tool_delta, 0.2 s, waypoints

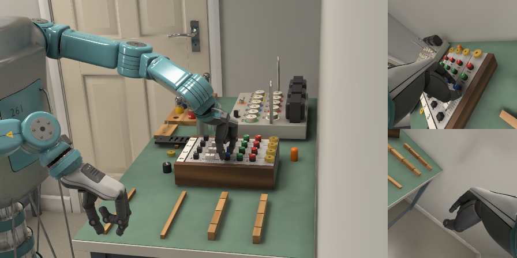R -188 510 835, 0 100 0, 97 0 -23, 12, tips 15 28 124, 15 66 125, 6 44 75. L 55 551 1255, 0 100 0, -59 0 -81, 12, tips 15 -28 124, 15 -66 126, 6 -44 73. Base. Camera 643, -2 36 93, 100 6 0

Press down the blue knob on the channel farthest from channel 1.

R500501500500500500501t500500500i500501500m500500500 L500500491500500500499t500500500i501501500m500500501 B500500500
